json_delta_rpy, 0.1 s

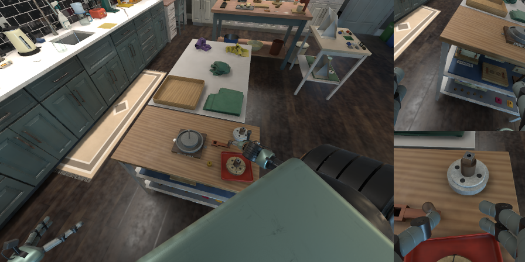R 400 -501 120, 54 -43 -73, -62 -79 0, 47, tips 0 -32 145, 12 31 147, -12 32 146. L 431 366 180, 65 -57 -50, -56 -81 18, 126, tips 0 75 145, 12 -74 147, -12 -74 147. Base. Head -30 52. Camera 117 -38 841, 53 -31 -79, -50 -87 0

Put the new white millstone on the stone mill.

{"right": {"position": {"x": 17.4, "y": -19.3, "z": -2.0}, "rotation": {"roll": -0.6, "pitch": -0.5, "yaw": 0.8}}}
